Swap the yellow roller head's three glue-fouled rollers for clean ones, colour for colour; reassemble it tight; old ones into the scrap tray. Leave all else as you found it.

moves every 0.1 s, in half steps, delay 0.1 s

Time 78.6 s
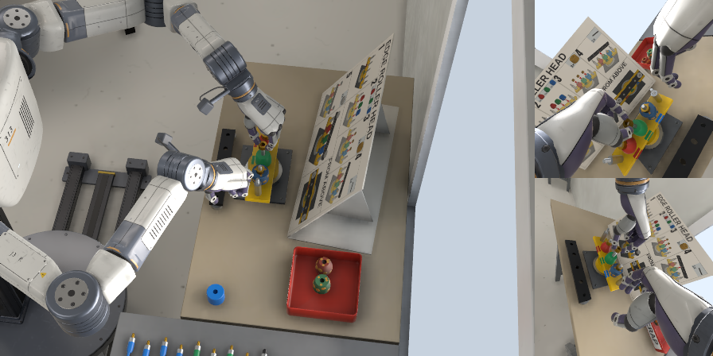C557 R470904504500600500581500558047t515516624i524578626m507577625r490540566l478539559e408860418 L490906537500600500416500555006t515468624i516440626m506455562r490457556l478458551e429879620

hold
L500502500
L500506500
L500510500
L500512500
L500512500
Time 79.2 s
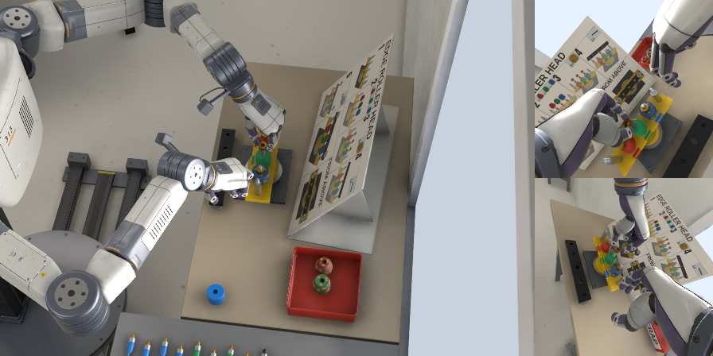C557 R470904504500600500581500558047t515516624i524578626m507577625r490540566l478539559e408860418 L490907537500600500416500555006t515468624i516440626m506455562r490457556l478458551e429880620

L500512500
L500512500
L500512500
L500512500
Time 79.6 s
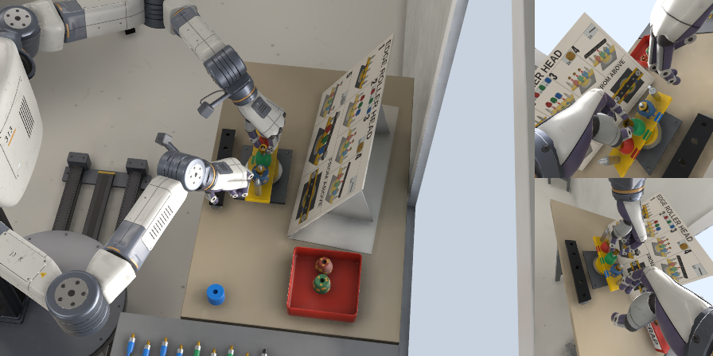C557 R470904504500600500581500558047t515516624i524578626m507577625r490540566l478539559e408860418 L490910537500600500416500555006t515468624i516440625m506455562r490457556l478458551e429881620

L500512500
L500512500
L500510500
hold
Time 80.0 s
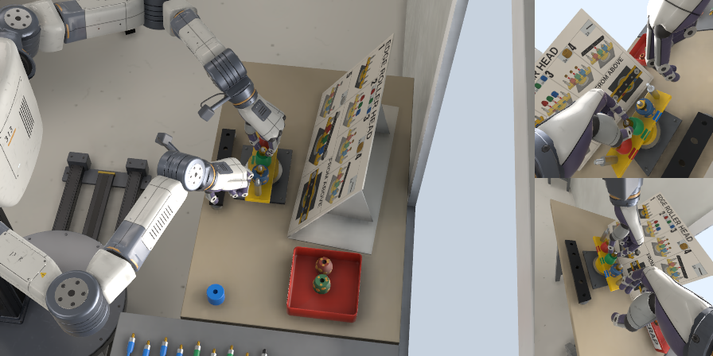C557 R470904504500600500581500558047t515516624i524578626m507577625r490540566l478539559e408860418 L490912537500600500416500555006t515468624i516440625m506455562r490457556l478458551e428883621

hold
hold
L500498500t500495499i500504499e502492501
Lt500501500i500501500
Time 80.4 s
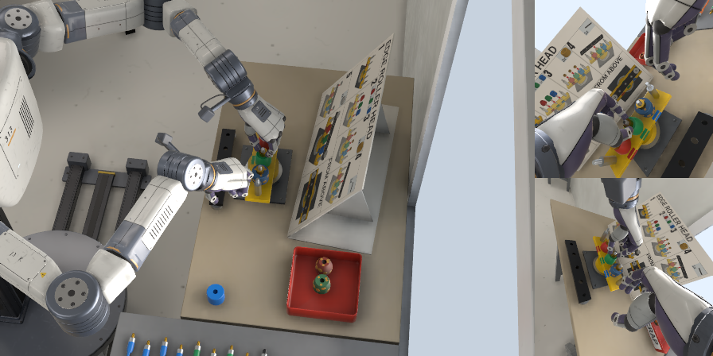C557 R470904504500600500581500558047t515516624i524578626m507577625r490540566l478539559e408860418 L490913537500600500416500555006t515468624i516440626m506455562r490457556l478458551e428882621

L500496500t500502500i500498500
L500496500t500504500i500496500
L500486500t500507500i499491500m500500502r500501502l500501501
L500474500t500505500m500503504r500504503l501502505
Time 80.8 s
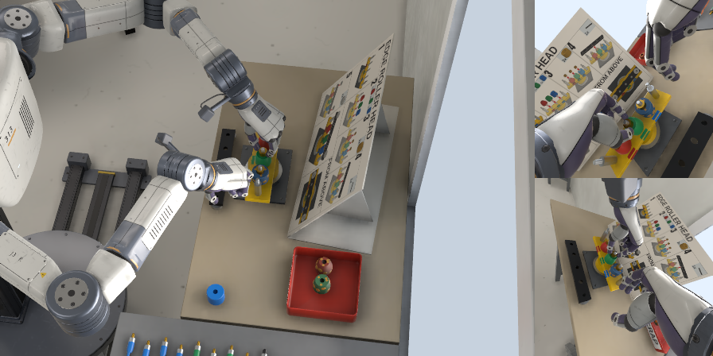C557 R470904504500600500581500558047t515516624i524578626m507577625r490540566l478539559e408860418 L490912537500600500416500555011t515472624i516437626m506455563r490457556l478458551e428881621

L499454498m500500505r500501505l500501503
L499444489m500502505r500501503l501502503
L496452463m500500507r500499505l501502503
L493474440
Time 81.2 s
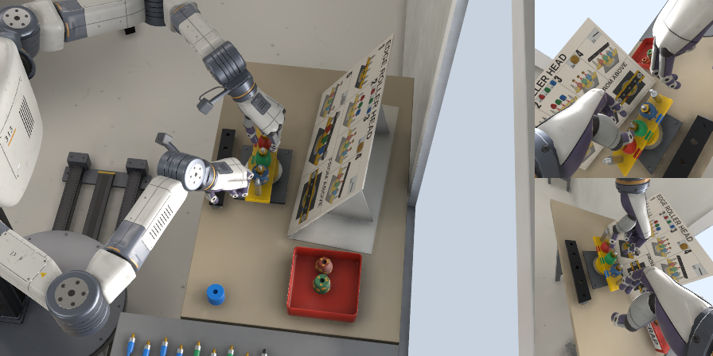C557 R470904504500600500581500558047t515516624i524578626m507577625r490540566l478539559e408860418 L490902536500600500416500555017t515476624i515430626m506457569r490459561l478461555e431877618

L493510440m500499504r500499503
L495540459r500500502l500500501
L497550482l500500501
L499544496
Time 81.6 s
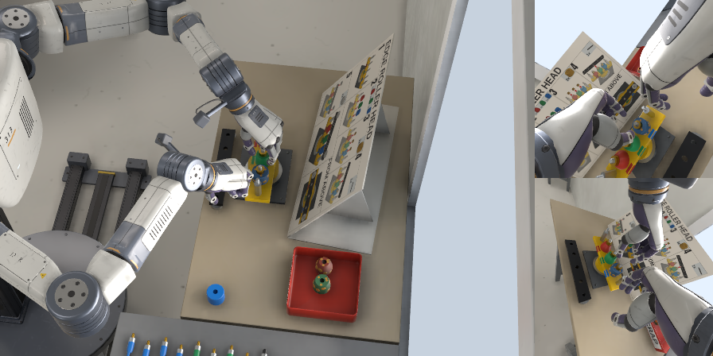C557 R470904504500600500581500558047t515516624i524578626m507577625r490540566l478539559e408860418 L488906525500600500416500555018t515476624i515430626m507457574r490459565l479462558e433880611

L500534500r500501501l500499501e497508503
L500528500
L500514500
hold
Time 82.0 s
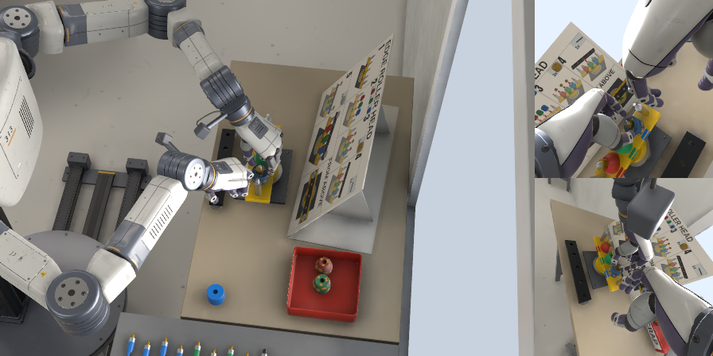C557 R470904504500600500581500558047t515516624i524578626m507577625r490540566l478539559e408860418 L488912525500600500416500555018t515476624i515430626m507457574r490460566l478461559e432882612

hold
Lt500495500i500507500
hold
Lt500495500i501508499
Lt500496500i501508500
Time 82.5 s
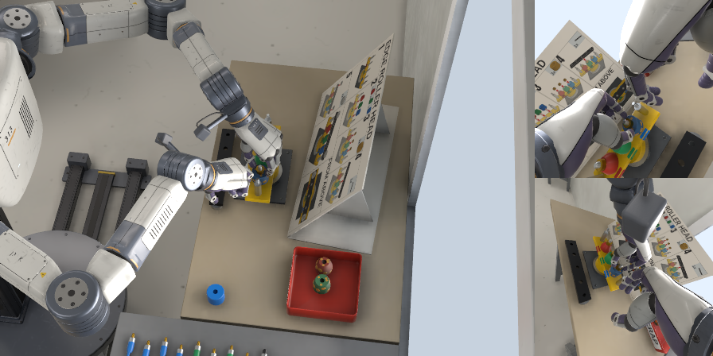C557 R470904504500600500581500558047t515516624i524578626m507577625r490540566l478539559e408860418 L488912525500600500416500555012t515472624i515435626m507457574r490460566l478461559e432882612

Lt500496500i500502500
Lt500496500
Lt500499499i501506498
Lt500495498i501511497m500500499r500500499l501500499
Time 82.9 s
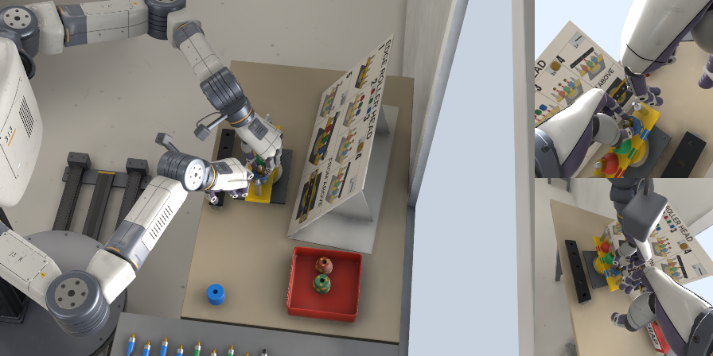C557 R470904504500600500581500558047t515516624i524578626m507577625r490540566l478539559e408860418 L488912525500600500416500555007t515469625i515438626m507456574r490460566l478461559e432882612

L500500500t501493498i502512497m500500497r500500497l501500497
L500488500
L500474500t501492498m500500497r500500497l501500497
L499452502t501491498i502510497m500500497r500500497
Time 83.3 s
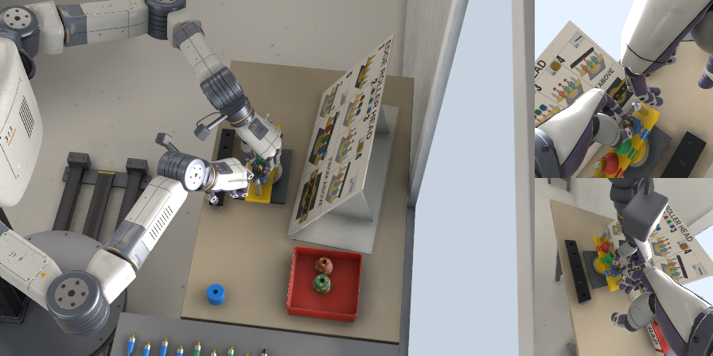C557 R470904504500600500581500558047t515516624i524578626m507577625r490540566l478539559e408860418 L488912525500600500416500555006t515469624i516441626m507456571r490460563l479461557e432881612

L496440505m500500497l500499498
L490436526i501510497m500500497r500500497l500500498
L483444551
R503488505 L476462576t501492498m500500497r500499497l500499498
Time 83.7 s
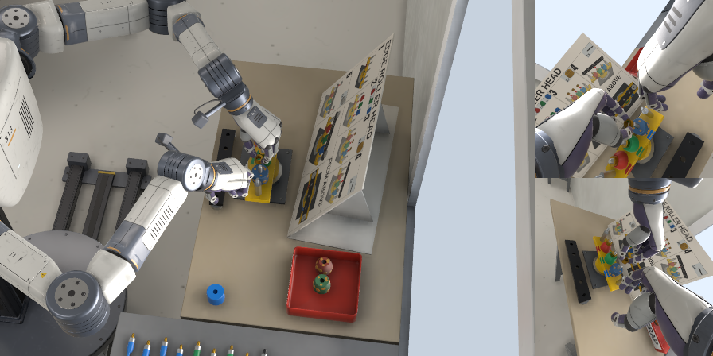C557 R470904504500600500581500558047t515516624i524578626m507577625r490540566l478539559e408860418 L487901527500600500416500555005t515469624i516441626m507456568r490460560l479460554e433877613

R507478510500504500500 L470480589
R523480528500510500500 L468502595m500500497
R537492546500516500500 L469518591r499499498l500499499
R553500563500520500500 L476532576e447506568
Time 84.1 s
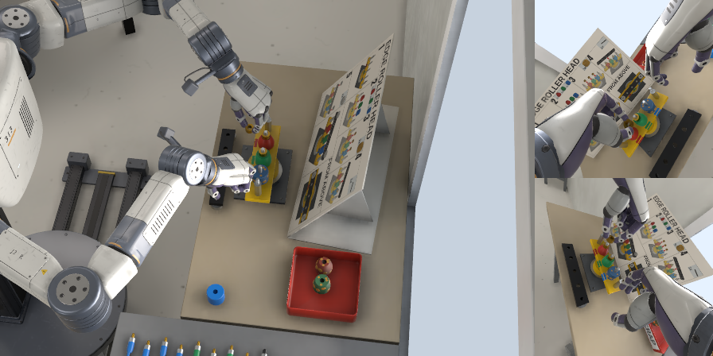C557 R473901508500600500584500554047t515516624i524578626m507577625r490540566l478539559e412858424 L481896546500600500416501555006t515469624i516441626m507456564r490459557l479459552e423876631

R560504572500524500500 L482538561m500499499r500499499l500499499
R559514569500524500500 L488534542
R551528561500522500500 L490524526
R533544537501514498500 L495512511
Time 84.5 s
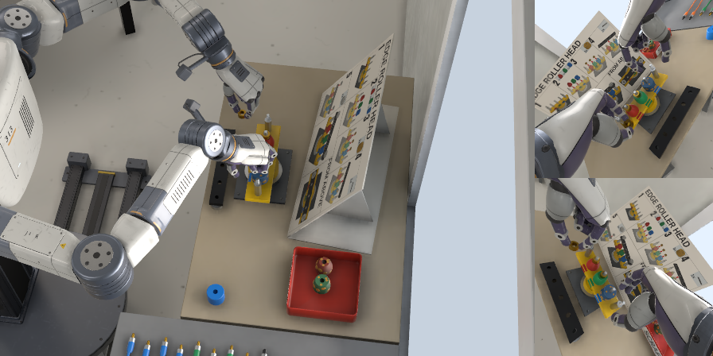C557 R485903522499600500591501540047t515516624i524578626m507577625r490540566l478539559e421858441 L477903558500600500416500555006t515469624i516441626m507455563r490458556l478458551e415877640

R514554517
R504556501
R501550498
R500540500
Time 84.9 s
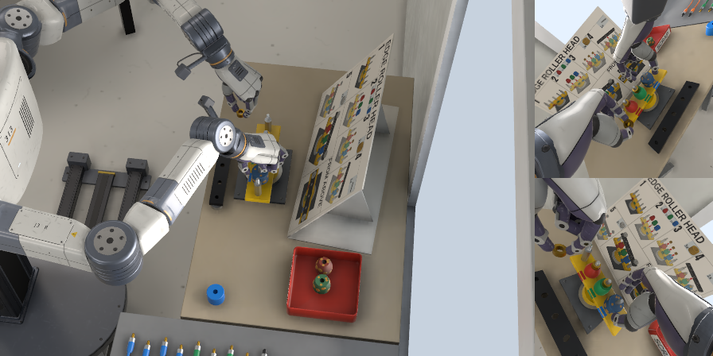C557 R488913525500600500593500536047t515516624i524578626m507577625r490540566l478539559e422863444 L477904559500600500416500555006t515469624i516441626m507455563r490458556l478458551e415878641

R498530499
R500518500
R500506500
hold
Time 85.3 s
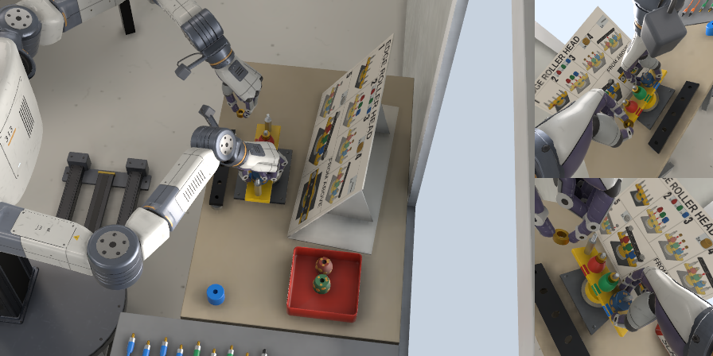C557 R488918525500600500593500537047t515516624i524578626m507577625r490540566l478539559e422865444 L477904559500600500416500555006t515469624i516441626m507455563r490458556l478458551e415878641

hold
hold
Rt500505500i500494500m500495500
hold
Rt500505500i500494500m500495500
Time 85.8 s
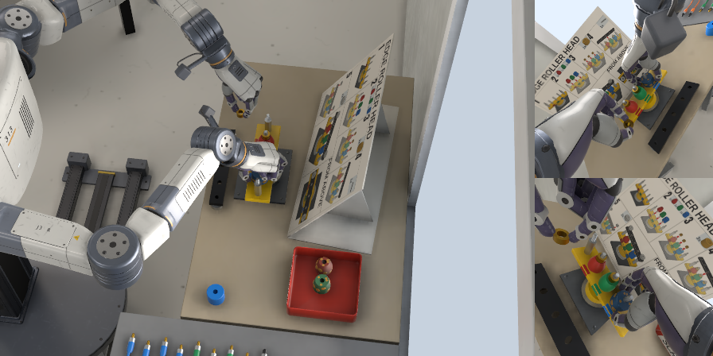C557 R488918525500600500593500537039t515519625i524573626m506574625r490540566l478539559e422865444 L477904559500600500416500555006t515469624i516441626m507455563r490458556l478458551e415878640

Rt500504500i500494500m500496500
Rt500504500i500494500m500496500
Rt500499500i500499500m500496500
Rt500503499i499497499m500499500
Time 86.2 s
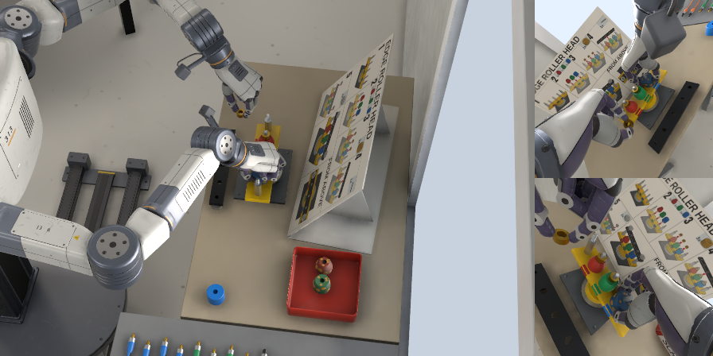C557 R488918525500600500593500536034t515521625i524569626m507570625r490540566l478539559e422865444 L477904559500600500416500555006t515469624i516441626m507455563r490458556l478458551e415878640

Rt501508498i499496498m500498499r500500499l501500499
Rt501512498i499493499m500497499r500500497l501500497
Rt501512498i499493499m500495499
R500492500r500500497l501500497
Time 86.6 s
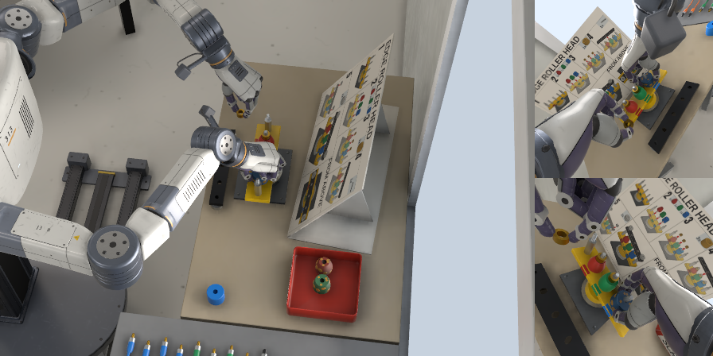C557 R488918525500600500593500537032t515523624i524569626m507570625r490540563l479539557e422865444 L477904559500600500416500555006t515469624i516441626m507455563r490458556l478458551e415878640

R500478500m499495498r500500497l501501498
R500458500l501501498
R500442500r500500497l500500498
R501432496
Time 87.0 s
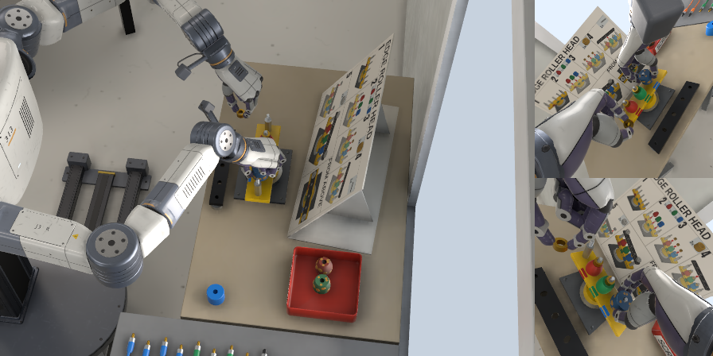C557 R488913525500600501593500536032t515523624i524569626m506569625r490540561l479540554e422863444 L477904559500600500416500555006t515469624i516441626m507455563r490458556l478458551e415878640

R505426491498502501500r500501497l500500498
R512434472499506502500
R524452445500512500500
R537474417500516500500t500511498r500501498l500501499
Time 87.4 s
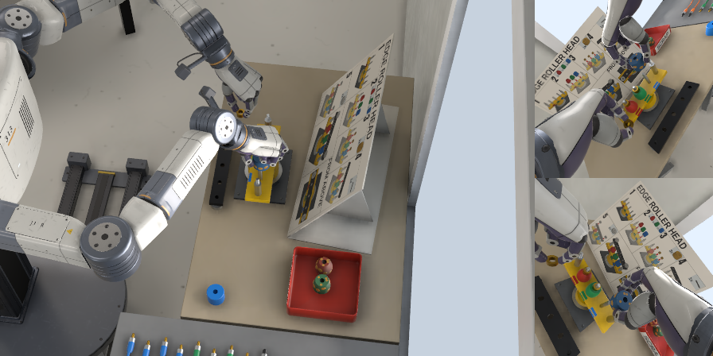C557 R489899522500600500594500534032t515523624i524569626m506569625r490541558l479540552e421856444 L477904559500600500416500555006t515469624i516441626m507455563r490458556l478458551e415878640

R544488406500518500500
R545496401500520500500
R545498403500520500500r499502499l500501499 Lt501491497i501508497r499499499
R545500403500520500500
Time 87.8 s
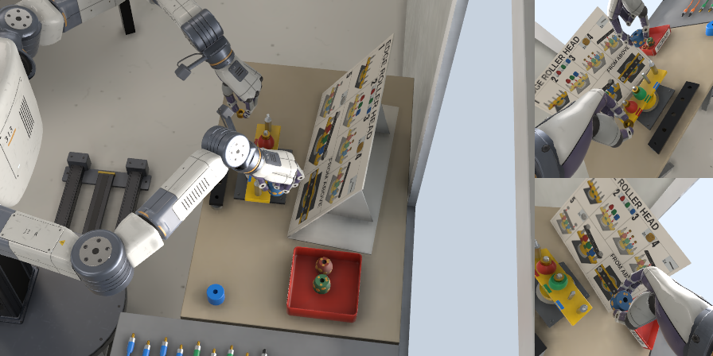C557 R499897500500600500598500520032t514523624i524568626m506569625r490542556l478541551e418855435 L477904559500600500416500555006t515469624i516441626m507455563r490458556l478458551e415878640

R545500401498520499500
R545508401498520499500
R545518403500520500500
R542530404500520500500
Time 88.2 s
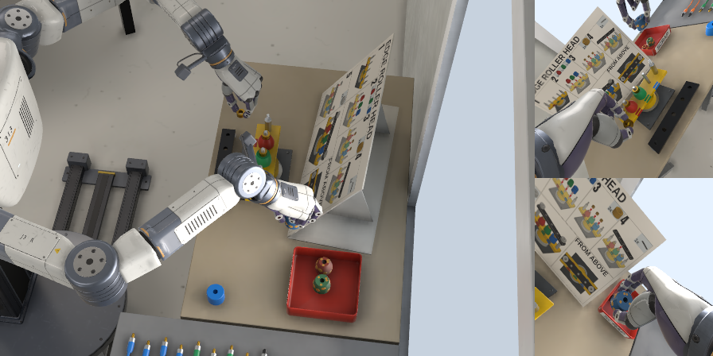C557 R508898480500600500600500505032t514523624i524568626m506569625r489543556l478542551e416856431 L477904559500600500416500555006t515469624i516441626m507455563r490457556l478458551e415878641

R541540410500518500500
R540546414499518498500
R539552416499518498500
R534556425498516499500
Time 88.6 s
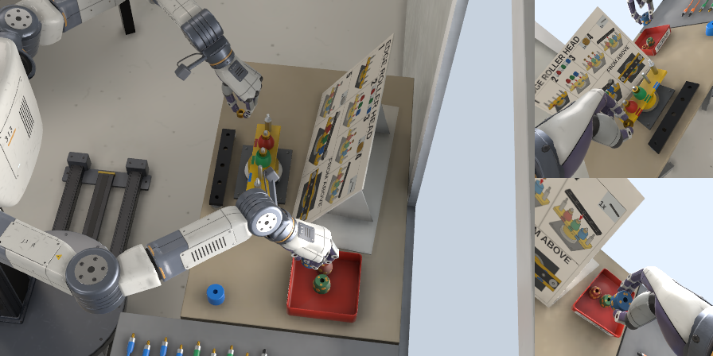C557 R516907461500600500600500492032t514523624i524568626m506569625r489543556l478542551e416861430 L477904559500600500416500555006t515469624i516441626m507455563r490457556l478458551e415878641

R524560445500510500500
R516554467500506500500
R508544488
R502526499
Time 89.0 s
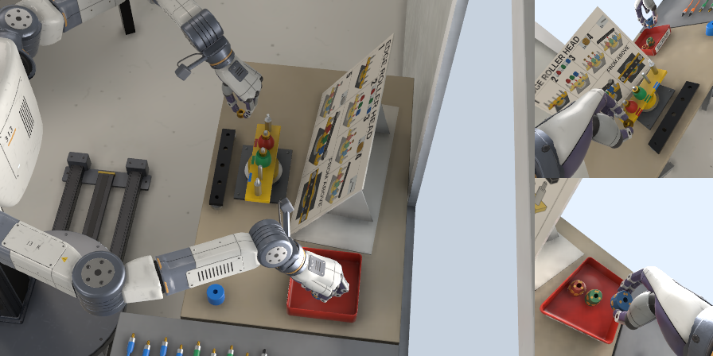C557 R520918453499600500599501487032t514523624i524568626m506569625r489543556l478542551e417866432 L477904559500600500416500555006t515469624i516441626m507455563r490457556l478458551e415878640

R498514499
hold
hold
hold
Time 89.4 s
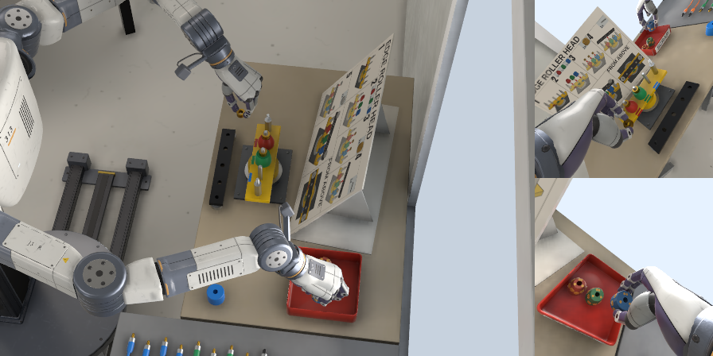C557 R520920453500600500599500487032t514523624i524568626m506569625r489543556l478542551e416867431 L477904559500600500416500555006t515469624i516441626m507455563r490457556l478458551e415878640

R499514502
R499530502
R500546500
R501550498
R500544500
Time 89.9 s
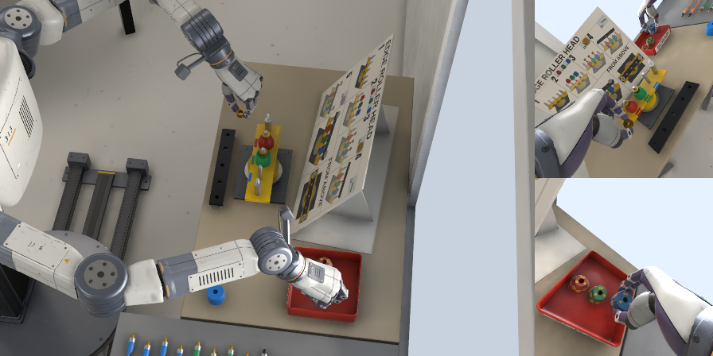C557 R520926453499600500599501487032t514523624i524568626m506569625r489543556l478542551e417871432 L477904559500600500416500555006t515469624i516441626m507455563r490457556l478458551e415878640

R500532500
R500516500t502511498i499493498
R499506502
hold
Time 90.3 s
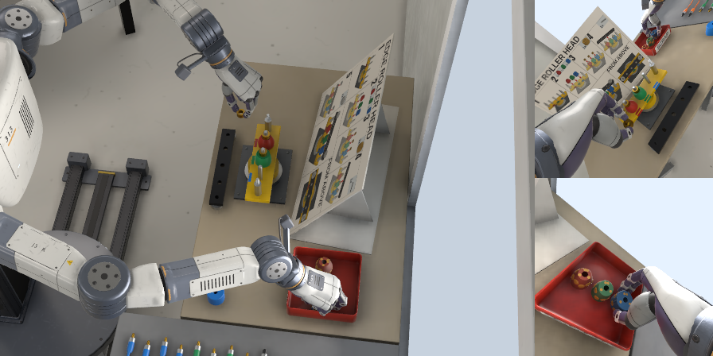C557 R520932453499600500599501487032t514523624i524568626m506569625r489543556l478542551e417873433 L477904559500600500416500555006t515469624i516441626m507455563r490457556l478458551e415878640

hold
R500500500
Rt501506499i500497499m500498499
R500498500t499500500i500499500m500499500
Rt500498500i500502500m500502500
R500496500t500496500i500504500m500504500
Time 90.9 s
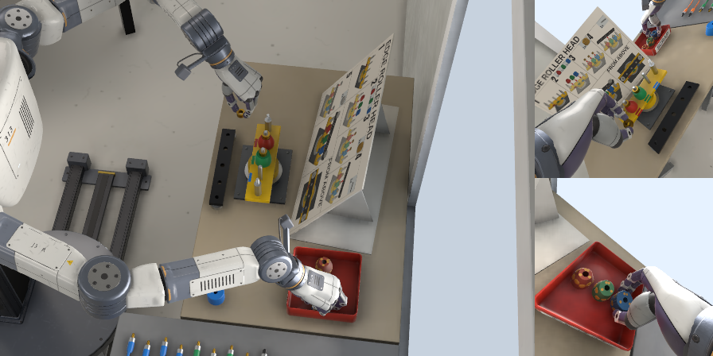C557 R520932453500600500599500487033t515522624i524569625m506570625r489543556l478542551e417873433 L477904559500600500416500555006t515469624i516441626m507455563r490457556l478458551e415878640

R500490500t501493500i500510500m500508500r500499502l500499501
R500478500t500495500i500508500r501496504l501498505
R500462500t500498500r500499505l500499504
R501442498i500501500r500499503l501498504
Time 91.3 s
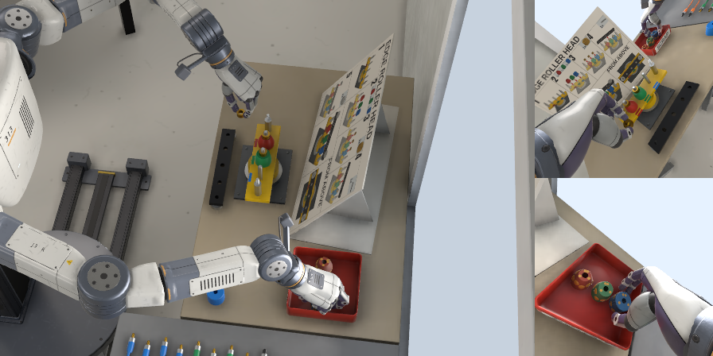C557 R520929453500600500599500487048t515515625i524578626m506577625r490541559l478540554e417871432 L477904559500600500416500555006t515469624i516441626m507455563r490457556l478458551e415878640

R490434499500498500500r500501504l501499504
R470432502500492500500l501499504
R440450506500486500500r500501503l500501503
R413474506500478500500r500500502l500500501
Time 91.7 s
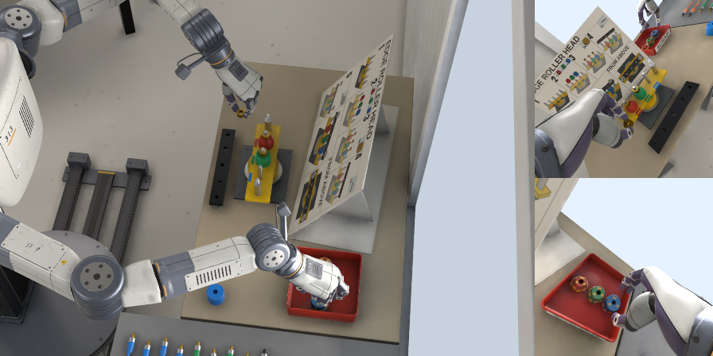C557 R517918454500600500599500489048t515516624i524578626m506578625r490541563l479539558e415866428 L477904559500600500416500555006t515469624i516441626m507455563r490457556l478458551e415878641

R394496507500472500500l500500501
R390504508502470501500r500499501
R389506510501470502500r500499501
R388504511501472502500
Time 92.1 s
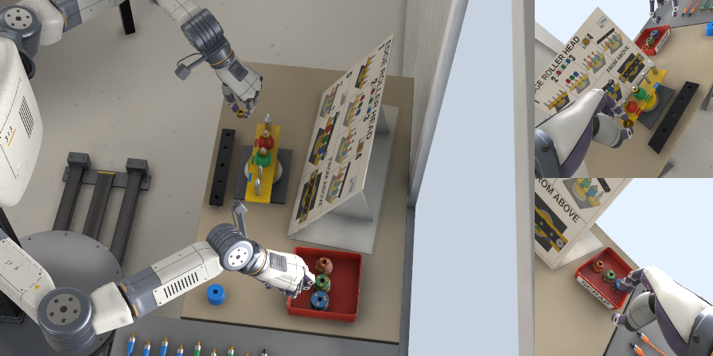C557 R495915455501600500600499509048t515516624i524578626m506578625r490541565l478539560e398864407 L477904559500600500416500555006t515469624i516441626m507455563r490457556l478458551e415878641

R388504511501472502500
R389504510501470502500
R402514507499474502500
R424528505499480502500
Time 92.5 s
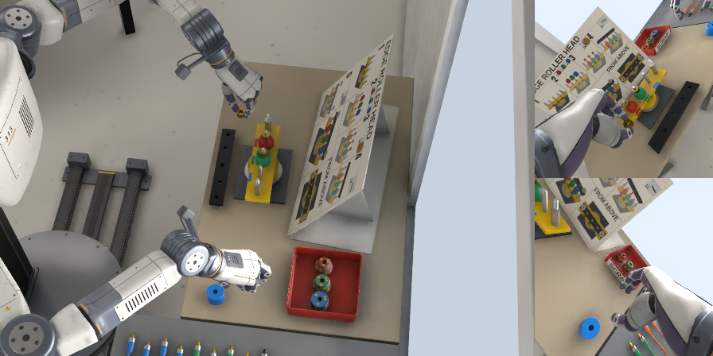C557 R473915458501600500596500529048t515516624i524578626m506578625r490540566l478539560e384865397 L477904559500600500416500555006t515469624i516441626m507455563r490457556l478458551e415878641

R451540504501486502500
R479540502 L502500501
R496530501
R502514501
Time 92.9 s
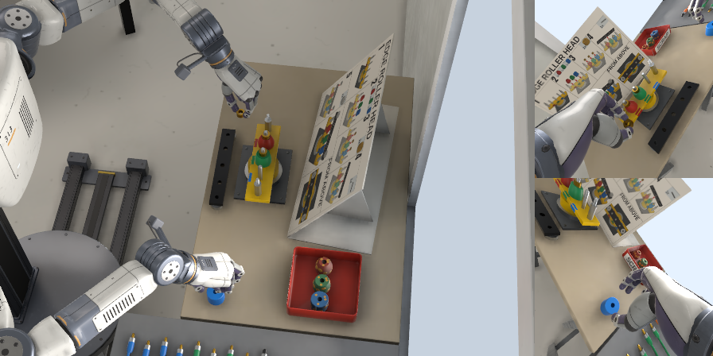C557 R464922458500600500593500536048t515516624i524578626m506578625r490540566l478539560e380867394 L477904559500600500416500555006t515469624i516441626m507455563r490457556l478458551e415878641

hold
hold
hold
R498510499t500499500i500501500m501501500
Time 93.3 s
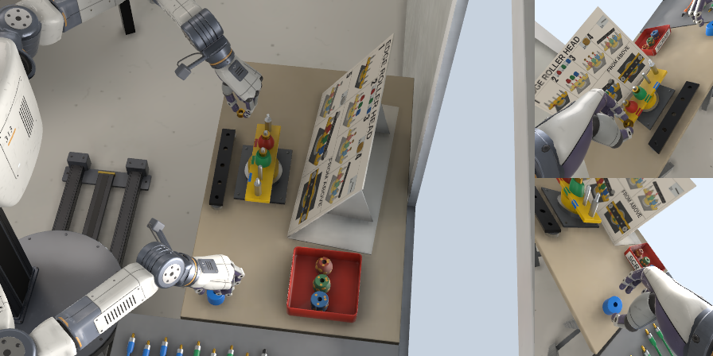C557 R464923458500600500593500536048t515516624i524578626m506578625r490540566l478539560e380868394 L477904559500600500416500555006t515469624i516441626m507455563r490457556l478458551e415878640

R496524499
R497536497
R499538498
R498536499
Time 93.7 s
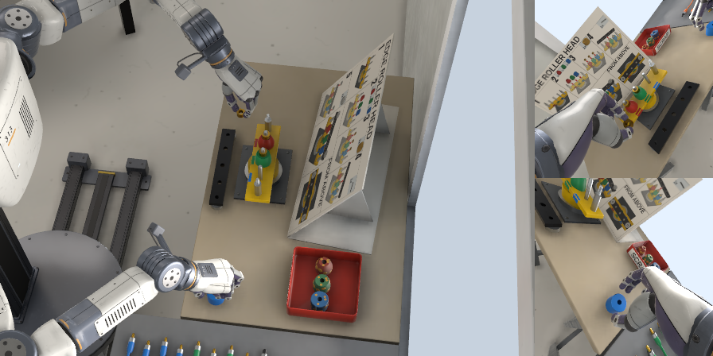C557 R464929458500600500593500536049t515515624i524579626m507579625r490540566l478539560e380870394 L477904559500600500416500555006t515469624i516441626m507455563r490457556l478458551e415878640

R498528501
R500516500
hold
R500500500
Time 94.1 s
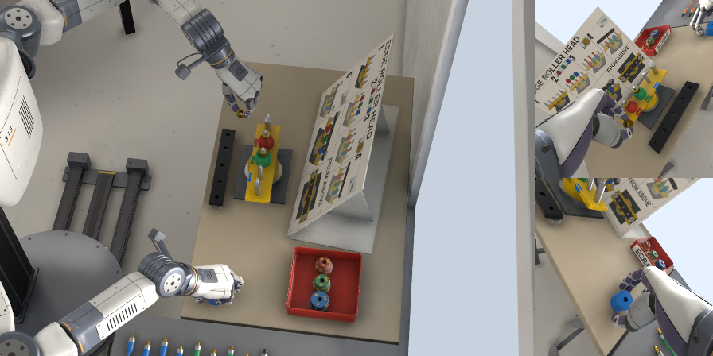C557 R464933458500600500593500536049t515515624i524579626m507579625r490540566l478539560e380872395 L477904559500600500416500555006t515469624i516441626m507455563r490457556l478458551e415878640

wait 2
Rt500505500i500495500m500496500
hold
Rt500505500i500495500m500495501
Rt500505500i500494500m500496501
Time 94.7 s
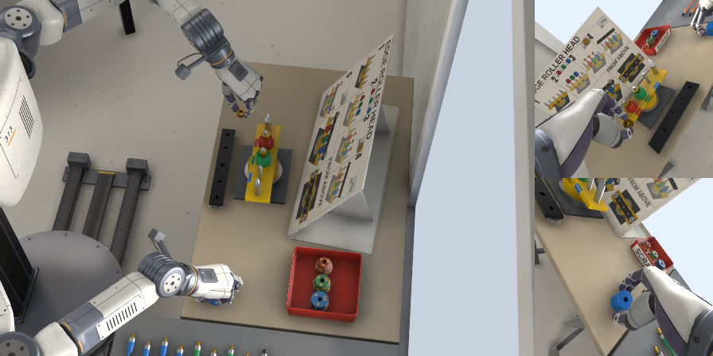C557 R464933458500600500593500536042t515519625i524575626m507575625r490540566l478539560e380872395 L477904559500600500416500555006t515469624i516441626m507455563r490457556l478458551e415878640

Rt500504500i500494500m500495500
Rt500504500i500494500m500494500
Rt500500499i500494500m500494500
Rt500503499i499498499m500499499
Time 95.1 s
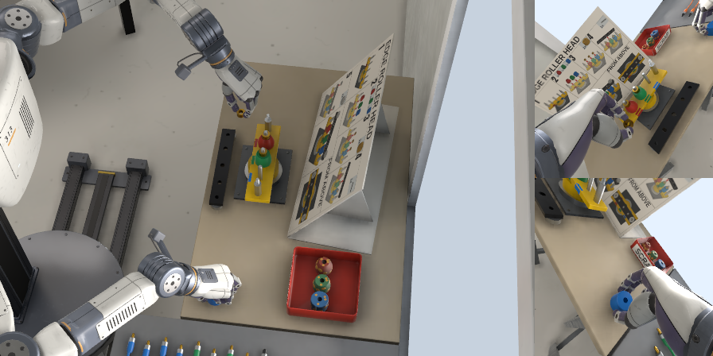C557 R464933458500600500593500536033t515521625i524568626m507570626r490540566l478539560e380872395 L477904559500600500416500555006t515469624i516441626m507455563r490457556l478458551e415878640

Rt501509498i499498499m499498498r500500499l501500499
Rt501515498i499497499m499497498r500500497l501500497
R500492500i500495499m500495499
R500476500i499494499r500500497l501500497
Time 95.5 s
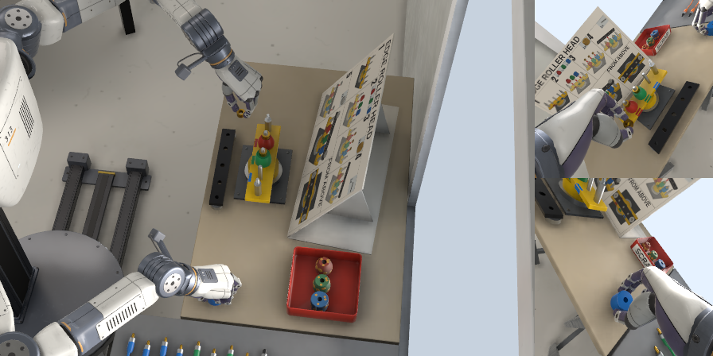C557 R464933458500600500593500536031t515524624i524569626m506571625r490540563l479539557e380872395 L477904559500600500416500555006t515469624i516441626m507455563r490457556l478458551e415878640

R503454505m500494498r500500497l501500497
R506436516t501511498
R513428535r500500497l500500498
R521426558e547470526
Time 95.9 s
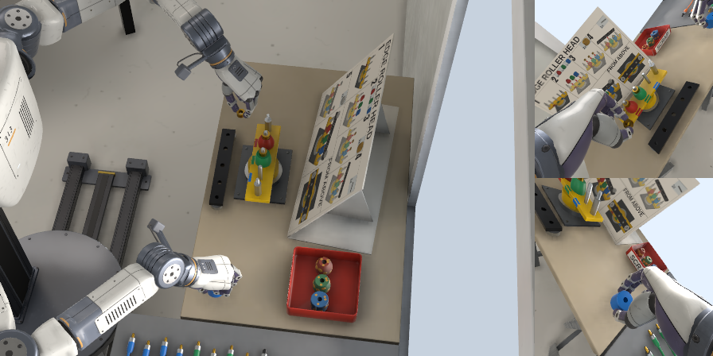C557 R465921461500600500593500536031t515523625i523568626m506570625r490540560l479539554e382868395 L477904559500600500416500555006t515469624i516441626m507455563r490457556l478458551e415878640

R526428576r500501497l500501498e560468536
R530432584e566466546
R531440588
R533448593t500511497r499501499l500501499
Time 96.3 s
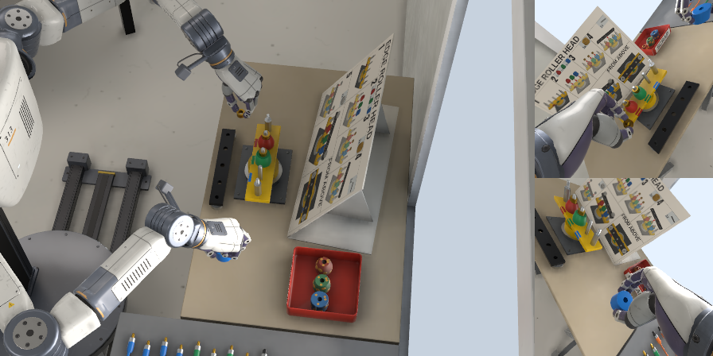C557 R471908477500600500593500536031t515523625i523568626m506570625r490541557l479540552e395862404 L477904559500600500416500555006t515469624i516441626m507455563r490457556l478458551e415878640

R534458597
R535470602
R536478604r500501499l500501499
R536484604
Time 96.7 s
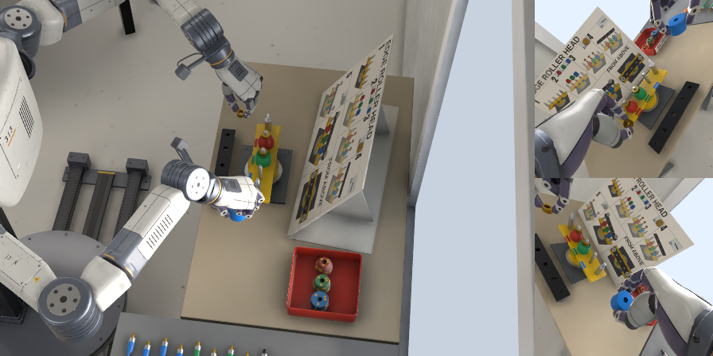C557 R478901498499600500593501536031t514523624i523568626m506570625r490542557l478541551e409858420 L477904559500600500416500555006t515469624i516441626m507455563r490457556l478458551e415878640

R536484604
R536484604
R533492595
R526510576
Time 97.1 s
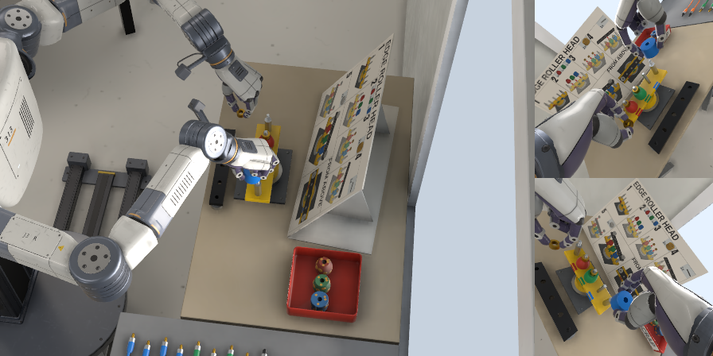C557 R485898516499600500593501536031t514523624i523568626m506570625r490542556l478542551e417856434 L477904559500600500416500555006t515469624i516441626m507455563r490457556l478458551e415878640

R517524549
R508532521
R503526503
hold
